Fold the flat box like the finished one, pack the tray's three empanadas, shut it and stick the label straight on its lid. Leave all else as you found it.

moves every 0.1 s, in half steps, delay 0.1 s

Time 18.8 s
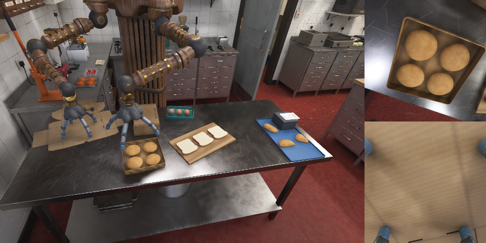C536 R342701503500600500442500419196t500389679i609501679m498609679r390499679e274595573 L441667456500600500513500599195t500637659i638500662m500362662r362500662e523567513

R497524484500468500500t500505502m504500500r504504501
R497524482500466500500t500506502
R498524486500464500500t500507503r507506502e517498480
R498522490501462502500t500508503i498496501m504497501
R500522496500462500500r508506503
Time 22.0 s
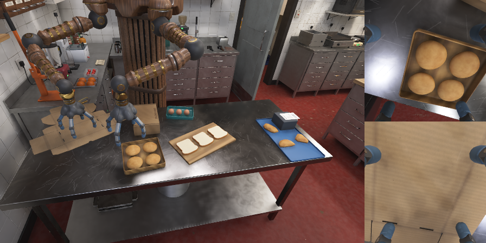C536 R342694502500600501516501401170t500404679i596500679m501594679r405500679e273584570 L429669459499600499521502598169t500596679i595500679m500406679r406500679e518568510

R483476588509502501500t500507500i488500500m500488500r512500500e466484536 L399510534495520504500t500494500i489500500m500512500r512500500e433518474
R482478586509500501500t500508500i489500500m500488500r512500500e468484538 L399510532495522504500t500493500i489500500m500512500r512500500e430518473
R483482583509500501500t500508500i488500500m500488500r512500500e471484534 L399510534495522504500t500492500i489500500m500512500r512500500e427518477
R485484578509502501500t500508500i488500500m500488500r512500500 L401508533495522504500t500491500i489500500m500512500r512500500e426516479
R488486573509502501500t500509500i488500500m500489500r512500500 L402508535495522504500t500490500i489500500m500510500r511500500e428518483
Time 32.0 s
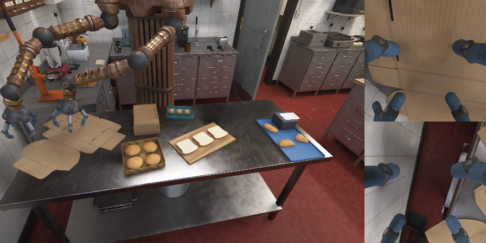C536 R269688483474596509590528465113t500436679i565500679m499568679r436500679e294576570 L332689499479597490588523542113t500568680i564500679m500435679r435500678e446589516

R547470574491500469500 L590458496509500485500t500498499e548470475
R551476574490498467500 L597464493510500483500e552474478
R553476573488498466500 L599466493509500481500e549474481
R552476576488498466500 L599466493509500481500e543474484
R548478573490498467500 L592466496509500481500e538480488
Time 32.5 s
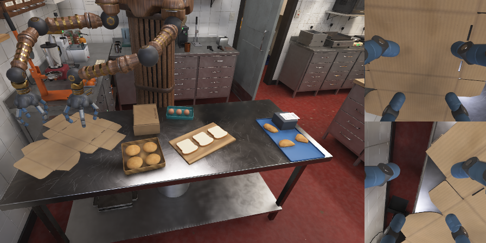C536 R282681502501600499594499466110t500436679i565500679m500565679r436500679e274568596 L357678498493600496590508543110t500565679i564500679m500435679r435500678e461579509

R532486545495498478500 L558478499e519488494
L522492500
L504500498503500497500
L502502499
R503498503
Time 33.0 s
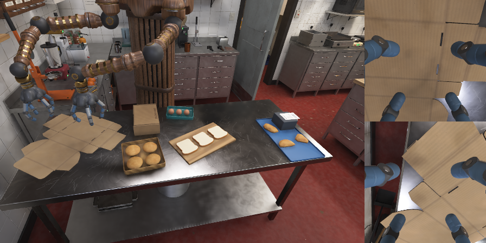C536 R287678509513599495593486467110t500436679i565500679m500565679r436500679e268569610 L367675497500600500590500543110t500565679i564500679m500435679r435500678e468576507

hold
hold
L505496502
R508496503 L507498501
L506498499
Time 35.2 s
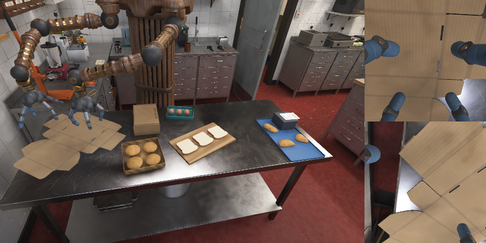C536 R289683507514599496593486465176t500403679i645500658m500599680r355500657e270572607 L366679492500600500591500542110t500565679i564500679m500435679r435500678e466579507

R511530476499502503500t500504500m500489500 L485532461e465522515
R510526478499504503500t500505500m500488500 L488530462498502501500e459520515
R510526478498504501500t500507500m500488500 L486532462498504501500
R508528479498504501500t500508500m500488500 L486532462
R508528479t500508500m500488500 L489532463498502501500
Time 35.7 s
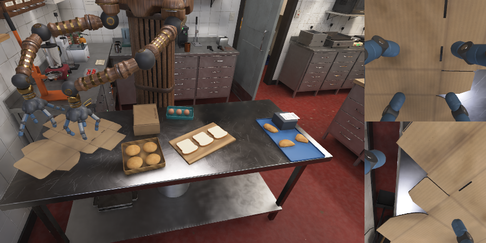C536 R291691499513599495592486463150t500412679i645500658m500582679r354500657e274577599 L361689480501600501592499539110t500565679i564500679m500435679r435500678e456585511

R507522482t500508500m500488500 L491536469
R508514488500502500500t500508500m500488500 L493544479496502502500
R505506496t500508500m500488500 L498546490
R504500498t500508500m500488500 L502534499
Rt500508500m500488500 L503526503
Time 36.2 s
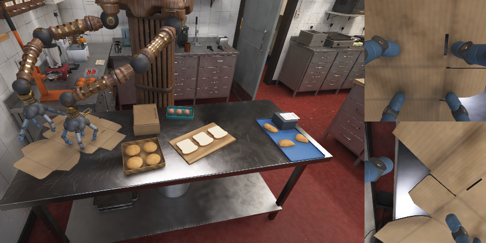C536 R292697496513599495591486461120t500425679i645500658m500564679r354500657e277582595 L358701473501600500593499537110t500565679i564500679m500436678r435500678e447593517

Rt500511500m500488500 L503530503e475518517
Rt500512500m500488500 L503536503r500500501e473518518
Rt500512500m500488496 L503536503m500499501
Rt500512500m500488491 Lr500499502
Rt500512500m500489489 L506536504500500500500t500499501i500498502m501498502
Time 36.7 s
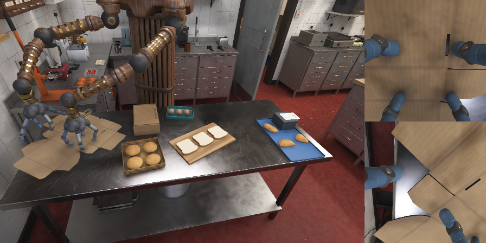C536 R292696496513599494591486461085t500442679i645500658m500546677r354500657e277583594 L358701473500600500593500537109t500566678i565502678m500437678r435501678e445594518

Rt500512498m500489488
Rt500512493m500495493 Li500497502m500497502
R500498500t500511489m500496495 Lt500498501i500496502r499498502
R498498496t500510488 Lm500496502
R498500494t500509494m500497498r500500501
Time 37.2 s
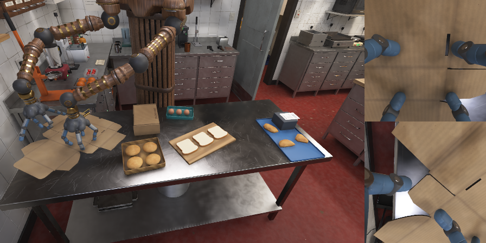C536 R292696496513599495591486461053t500461670i645500658m500533663r354500657e277583594 L358701473500600500593500538109t500565679i565502678m500437678r436501678e445594518

Rt500508499i498500502m500488494r503500503 Li501496502r499498502
R501500497t500499500i501500499m500500501r500500501 Lt500498500i501495502m500496502
Rt500500497m500503502 Lm500495502
Rt500500497i501500499m499500500r500499500 Lr498497502
R500506500t500501499i502500498m500503501r499500499
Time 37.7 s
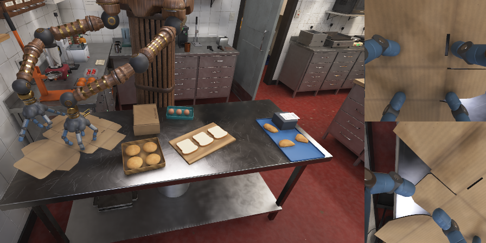C536 R292696495513599495591486461044t500467664i645500659m500531662r354500658e278584593 L358701473499600500593501538109t500565679i565501679m500437679r436501679e446594517

R502528499t500500499 Li501495502m500494501
R503546497e515528489 Li501494502
R507540495t500500499e514518487
R507524497
R511512495
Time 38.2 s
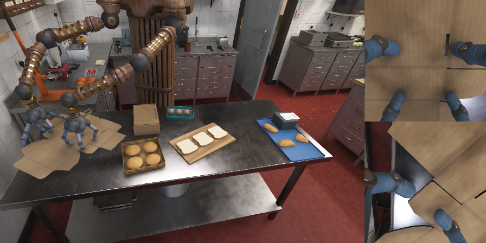C536 R293704495513599495591486461045t500468663i644500659m500532663r354500657e280588592 L358701473499600500593501537109t500565679i565501679m500436679r436500679e446594517

R515504494 Lm500493501r497497502
R518504492 Lt500499499r497497501
R517504493 Lm499493500
R515504494t500499502 Lr496497501
R515504494499500498500t500501501 Lt500501500i501494502r496497502
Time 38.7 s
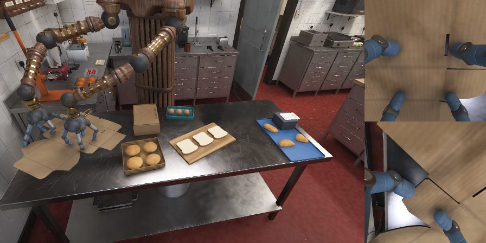C536 R295705494512599495591487461046t500466662i644500659m500532663r354500657e281588590 L358701473499600500593501537109t500563678i565501679m500435679r436500678e446594517

R513500495498500494500t500502501
R509496496495500489500 Li501493502
R508492499491500480500t500504500 Lm500497501
R504486500488500472500t500506499 Lm500498501
R504482498487500469500t500507497 Lr496496503
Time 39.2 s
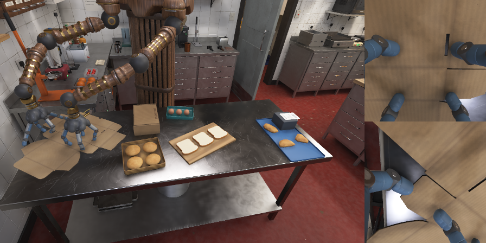C536 R296703493522597491589477461050t500463666i644500659m500532663r354500657e280590593 L358701473499600500593501537112t500564678i565501679m500433679r436501678e446594517

R504482498485500465500t500508496e495540539 Lm500499501
R506480498483500466500t500509496 Lt500501501r495496503
R509480496483500466500t500510496
R513480495486500467500t500510495 Li501492501m501500500r495495502
R518482492487500471500t500510495 Li501492502
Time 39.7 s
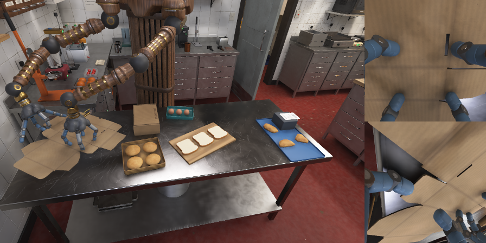C536 R295697494549585478578447466048t500464665i644500659m500532663r354500657e278600604 L358701473499600500593501537112t500564679i565501679m499433679r436501679e446594517

R525482492490498476500t500509496 Lm501501500
R530484489490498481500 Lt500501500r494495502
R539488485488500492500t500501502e501516513 Lm501502500
R549490483486500502500t500496506e493508520 Lr494495502
R564488477486500508500t500491509e492498521 Li501491502m501503500
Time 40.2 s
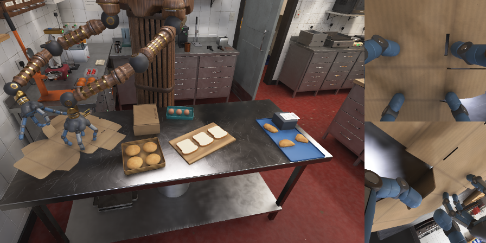C536 R300690491559575470570434473033t500480653i644500659m500532663r354500657e278606609 L358701473500600500593501537112t500564679i565501679m500433679r436500679e446594518

R578492473488500512500t500487512e494496511 Lr494495502
R580496468494500511500t500489508e502492488 Lm501504500
R572502469502500506500t500493505e510490467 Lr493495502
R562518471508500499500t500495503e521502452 Lm500505500
R551532476509500496500t500498500e528514449 Lt500501499
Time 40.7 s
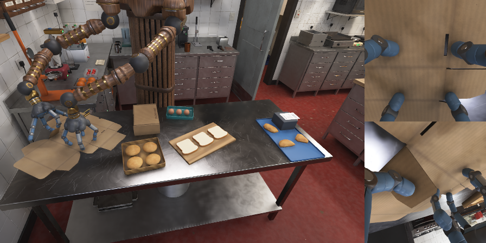C536 R319690484553578467575439476048t500465666i644500659m500532663r354500657e278604607 L358701473499600500593501537111t500565679i565500679m500434679r436500679e446594518

R539540479509500496500t500500499 Lr492495502
R523530488507500497500t500501499 Lm500505500
R498490501502500499500t500501500 Lt500499500
R476450515497500503500 Lt500499501
R456430530498502510500t500501500e457444538 Lr491494503
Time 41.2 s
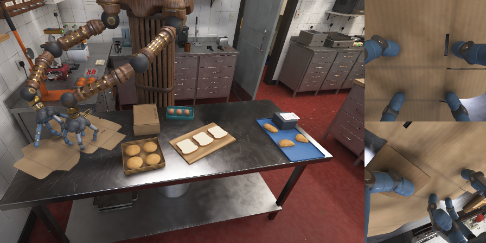C536 R324693481554579472574439472048t500465665i644500659m500532663r354500657e282606599 L358701473499600500593501537110t500565678i565500679m500435679r436500678e446594517

R452432540501504517500t500502499
R462442549506510519500t500502498 Li501491501
R479458557511520515500t500502498 Lr491494502
R499480555511528511500e472438540 Lm500502500
R516496552510532504500e481448526
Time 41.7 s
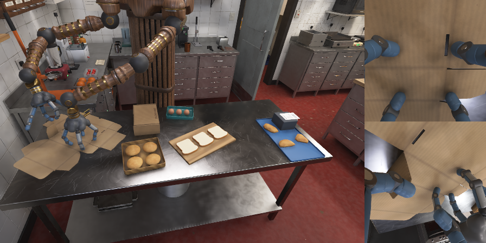C536 R314678494538587469578452460045t500468663i644500659m500532663r354500657e270587612 L358701473500600500593501537109t500565679i565500679m500436679r436500679e446594518

R523502549512532502500
R523502549512534502500
R523502549510534502500 Lm500501500r491494502
R523502549510534502500
R523500549512534502500 Li502491502
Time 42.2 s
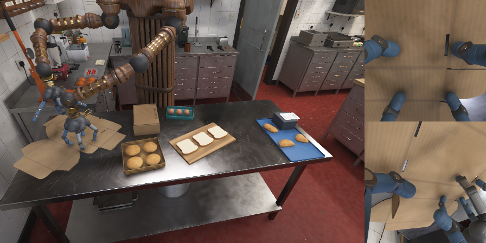C536 R319678509525591467561459433045t500468663i644500659m500532663r354500657e266574620 L358701473500600500593500537109t500565679i565500678m500436679r436500679e446594518

R522500547512534502500e498482505
R522502547512534502500e498486505
R525504548512534502500 Lm501500500r490494502
R524504546512534503500
R527506543510534502500
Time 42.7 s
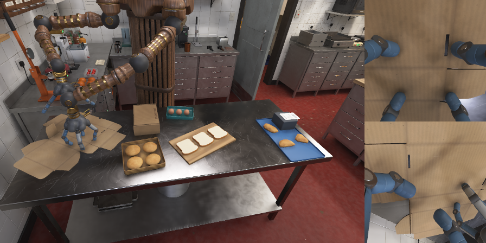C536 R325678523512595470536467412045t500468663i644500659m500532663r354500657e265570623 L358701473500600500593500537109t500564679i565500678m500436679r436500679e445594518

R535510537510534502500 Lt500501499
R543514534512534502500
R550518525512534502500
R557524517509534501500e520544455 Lt500500501m500499500
R569532510509534501500e526554443
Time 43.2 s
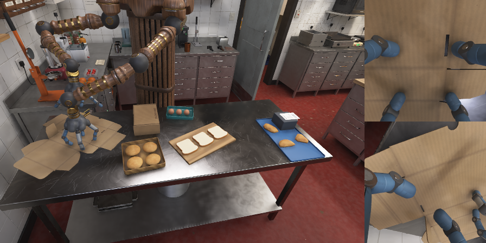C536 R336682532502597476505476403045t500468663i644500659m500532663r354500657e266578620 L358701473500600500593500537110t500565678i564500678m500436679r435500679e445594518

R576536505509536501500e534568438 Li503491502
R582540498508536499500e542572434 Lm501499501
R585542494506534499500e550572433 Li503492503
R587542495506534499500e555574435
R577538498506530499500e553566447
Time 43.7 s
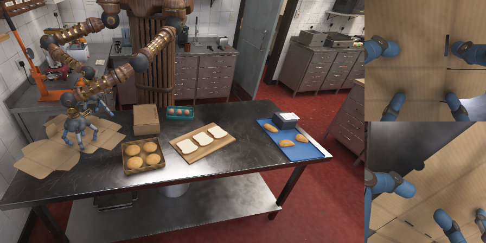C536 R358693533495599484471483406045t500468663i644500659m500532663r354500657e276596603 L358701473500600500593500537110t500565679i564500679m500436679r435500679e445594518

R545524498504518498500e533538471 Lt500499499r489495502
hold
Lm500498501
hold
Lt500501501i504492502
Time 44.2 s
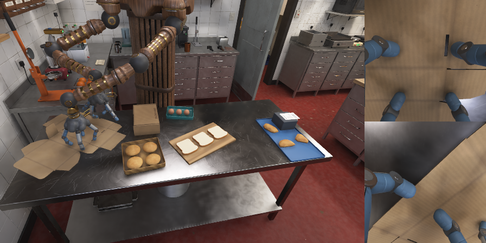C536 R366697533494599487460486409045t500468663i644500659m500532663r354500657e284605596 L358701473499600500593500537109t500564678i564500679m500436679r435500679e445594518

Lm501498500
R501502497
hold
hold
R500506500 Li504492501m501497500
R496526500 L504538505i505492501
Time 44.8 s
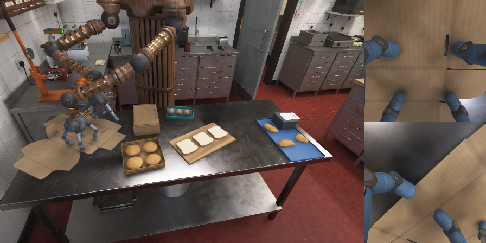C536 R366697533494599487461486409045t500468663i644500659m500532663r354500657e284605596 L358701473500600500593500537110t500565679i564500679m500436679r435500679e445594518

R494544501503498501500 L506538508
R496540500
R498526494 Li505494502m501498501r489497503
R499514492 Lt500501500
R497506488t500499501 Lm501499501
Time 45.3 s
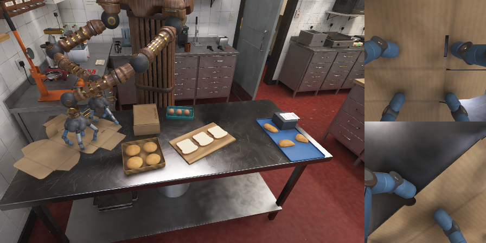C536 R364705533494599488462487409044t500469662i644500659m500532663r354500657e285609597 L359701473500600500593500537110t500564679i564499678m500435678r435499679e446594517

R495504487t500498502
R494504485 Li506495502r489498502
R494504485
R494506485t500499502e500496496 Lr489499502
R495506487e500496496 Li507496502
